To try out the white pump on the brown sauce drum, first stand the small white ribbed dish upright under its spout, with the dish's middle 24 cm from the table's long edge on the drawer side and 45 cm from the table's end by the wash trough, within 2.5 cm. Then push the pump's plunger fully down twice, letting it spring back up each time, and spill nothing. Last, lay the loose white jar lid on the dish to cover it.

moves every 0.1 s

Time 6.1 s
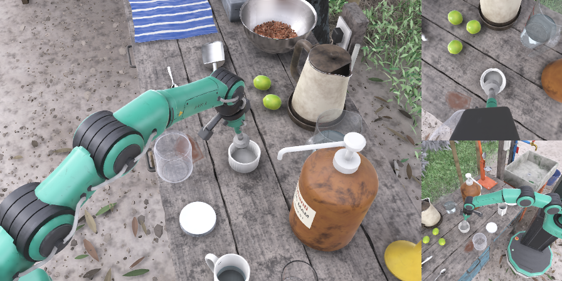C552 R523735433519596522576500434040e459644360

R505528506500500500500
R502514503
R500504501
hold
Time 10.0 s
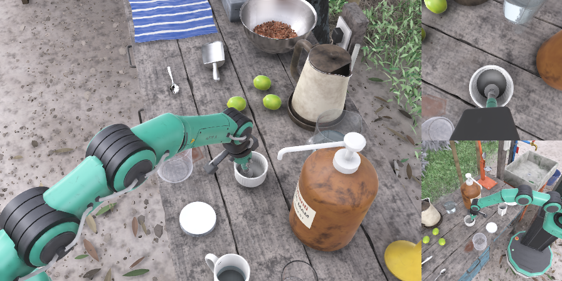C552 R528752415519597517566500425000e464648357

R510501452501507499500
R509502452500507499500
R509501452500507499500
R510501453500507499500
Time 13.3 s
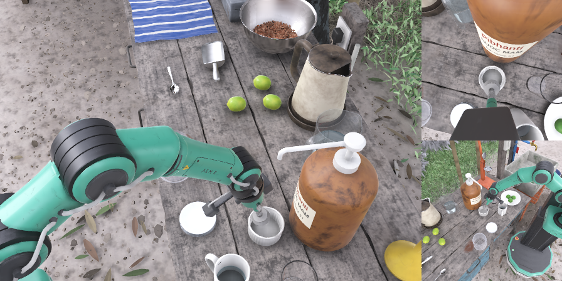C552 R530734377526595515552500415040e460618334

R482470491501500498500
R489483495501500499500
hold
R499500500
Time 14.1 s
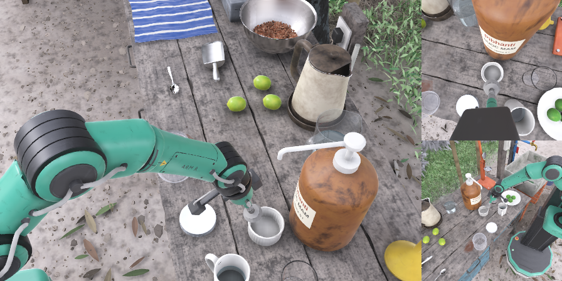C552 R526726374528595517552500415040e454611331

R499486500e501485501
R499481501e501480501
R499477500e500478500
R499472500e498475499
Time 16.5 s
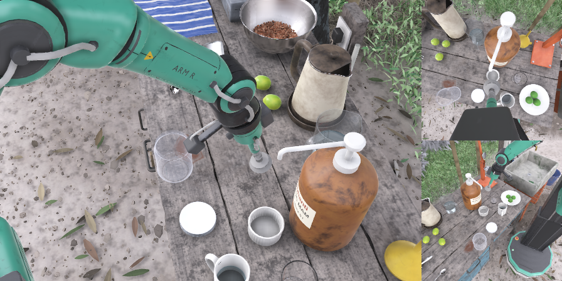C552 R526676374528595517552500415040e454561331

hold
hold
R499488500
R502478501500500499500
R511470503501500498500
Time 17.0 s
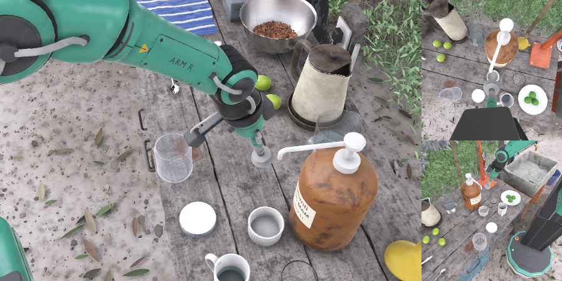C552 R527670374528594517552500415040e453559330

R520470505501501498500
R532479508501502498500
R539492510501502498500
R542500511501502498500
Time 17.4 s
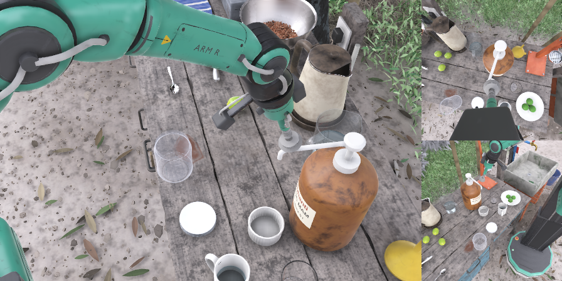C552 R541663378531593518550500413040e457562330

R542502511501502497500
R541503510501502497500
R540503510502502497500
R540502511502503497500
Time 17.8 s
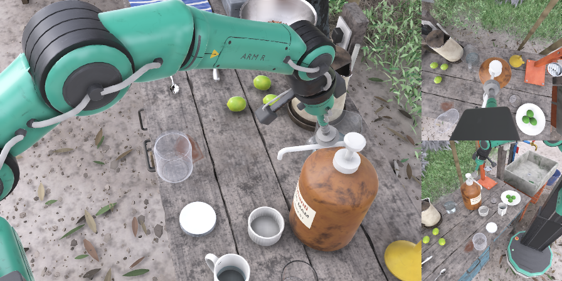C552 R559665382535592519547500412040e467575334

R539502510
R532502508501502497500
R522501506
R511498504
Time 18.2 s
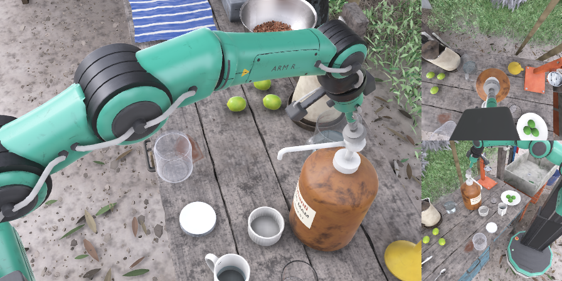C552 R572666385537591518545500411040e475590337

hold
hold
hold
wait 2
R498499501
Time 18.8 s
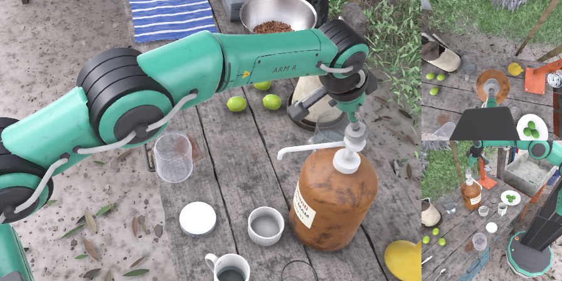C552 R572666385538591519545500411040e476592337

R497499501
hold
hold
hold
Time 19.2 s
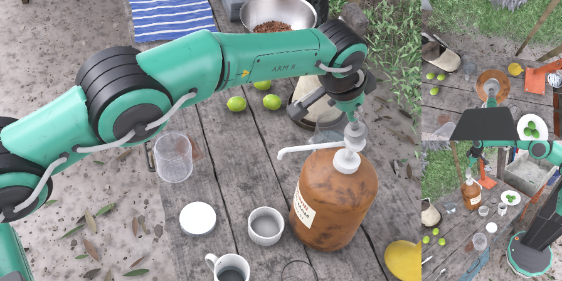C552 R572666385538591519545500411040e476591337

R502508502
R506517504
R507522505
R506519504
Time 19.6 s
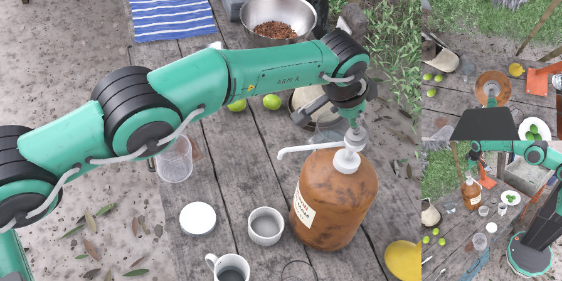C552 R575672387537591519545500411040e478600338

R503516502
R500513501
R498512500
R498513500
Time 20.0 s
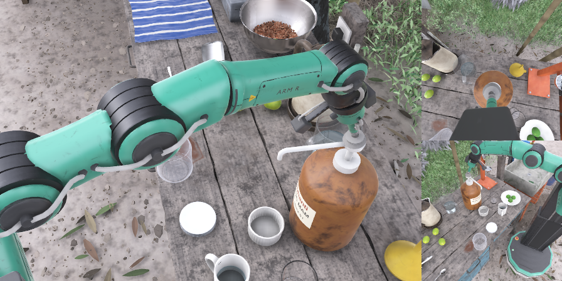C552 R576677387538591519545500411040e479605339

R498514500
R498515499
R498515499
R498516499
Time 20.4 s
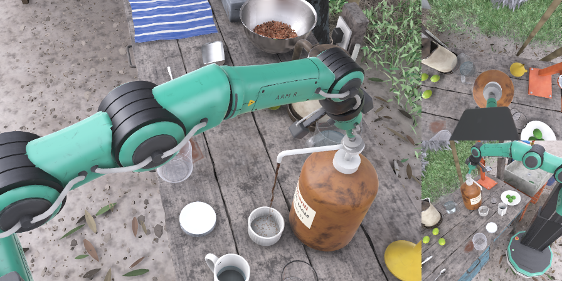C552 R575680387538590519545500411040e479607339

R498517499
R498519499
R498520499
R497521499
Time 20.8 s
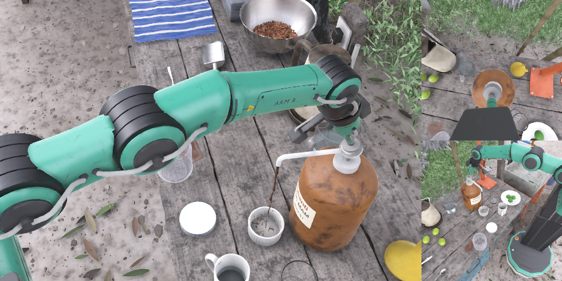C552 R576684387539590519545500411040e479609339

R497522499
R497523498
R497524498
R497526498
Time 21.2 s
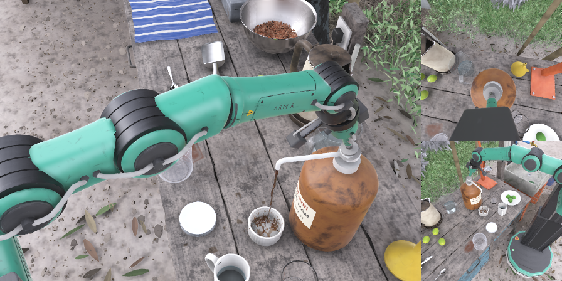C552 R576687387539590519545500411040e479610339

R497528498
R496529498
R496529498
hold
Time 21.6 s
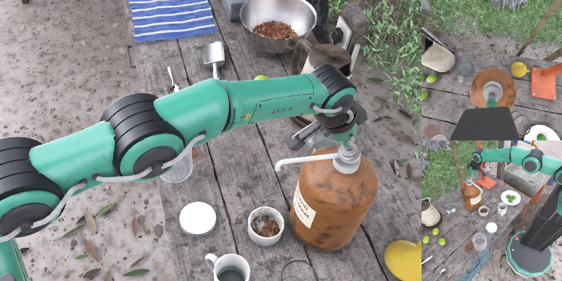C552 R576687387540590520545500411040e480612339

hold
hold
hold
hold
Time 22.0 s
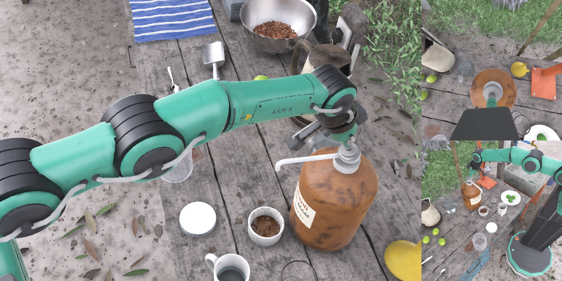C552 R576687387540590520545500411040e480612339

R497516498
R497503499
R498489499
R499478499
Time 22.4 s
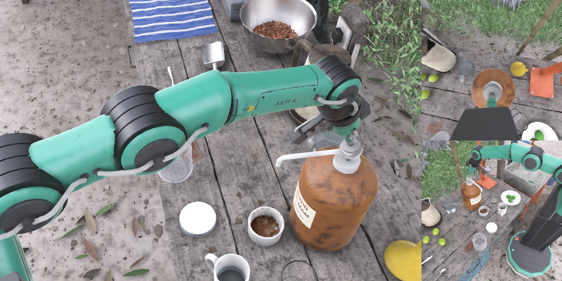C552 R575682387538591519545500411040e479609339

R499475499
R498472499
R496472498
R495476498
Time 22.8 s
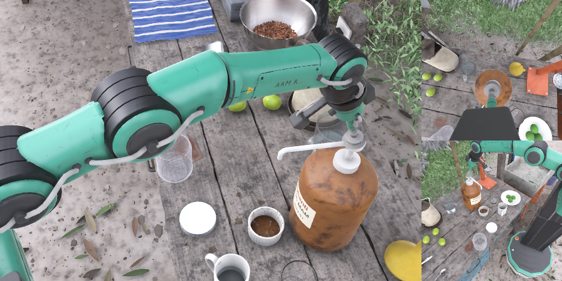C552 R574672386538591519545500411040e478601338

R500490500
R502511501
R503517502
R501515502
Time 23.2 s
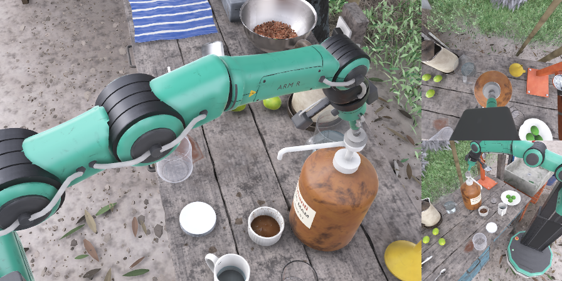C552 R576674387538591519545500411040e479603339

R499515501
R498516500
R498516500
R498517500
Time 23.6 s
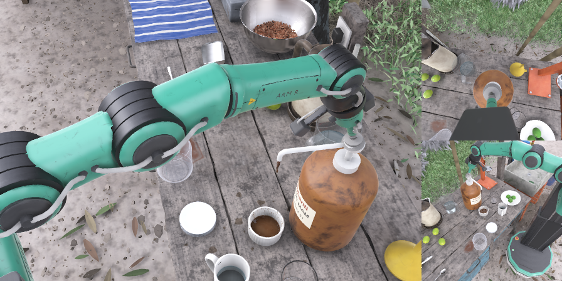C552 R576679387538591519545500411040e479606339

R498517500
R498519499
R498520499
R497522499
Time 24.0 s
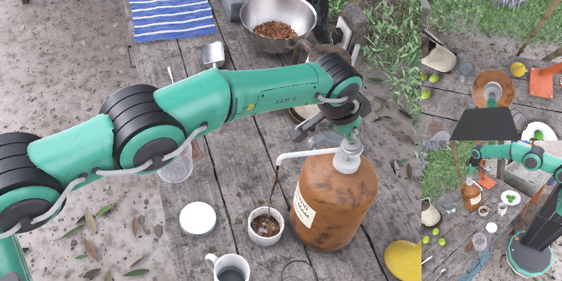C552 R576683387538590519545500411040e479608339

R497523499
R497524499
R497526499
R497528498
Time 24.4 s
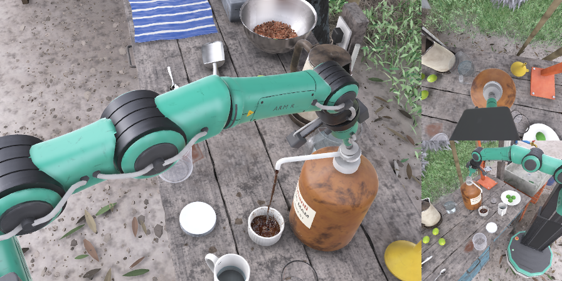C552 R576687387539590519545500411040e479611339

R496529498
R496529498
R496529498
R496527498
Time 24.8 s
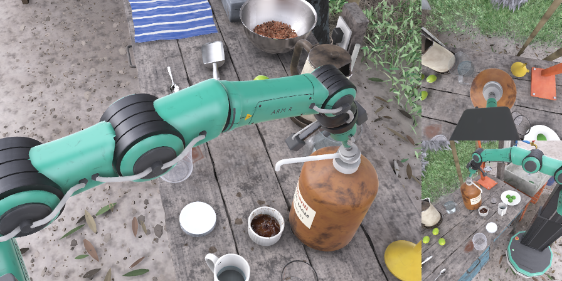C552 R576687387540590520545500411040e480612339

R497516499
R497502499
R498487499
R499476500
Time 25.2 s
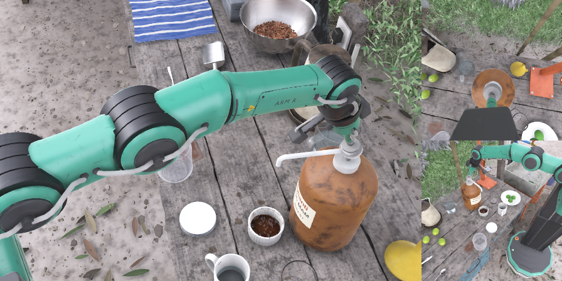C552 R575682387538591519545500411040e479608339

R498472499
R497469499
R494468497
R492468496
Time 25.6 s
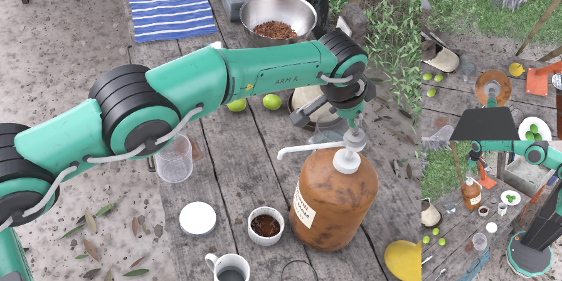C552 R574670386538591519545500411040e478599338

R493479496
hold
hold
hold
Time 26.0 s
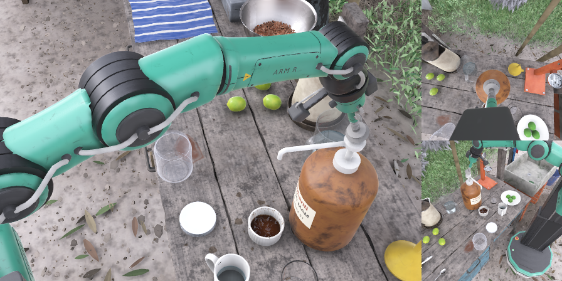C552 R573667385538591519545500411040e476593337

hold
hold
hold
hold
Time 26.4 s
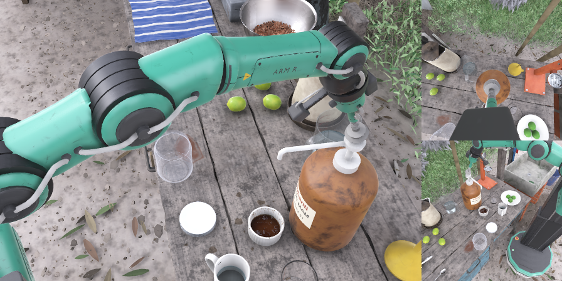C552 R573667385538591519545500411040e476593337

hold
R484498501500499501500
R469497501499497502500
R454495501498496503500
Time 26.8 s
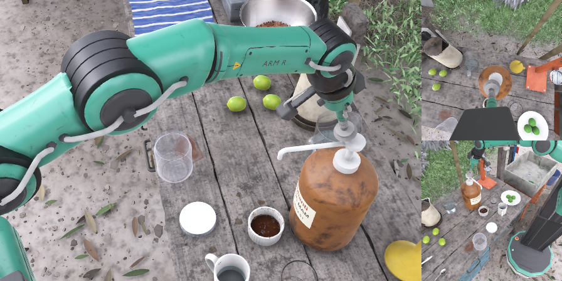C552 R565666386535592519548500412040e473586337

R446496501497495504500
R443495502497494505500
R442497502496494506500
R443498502496494506500
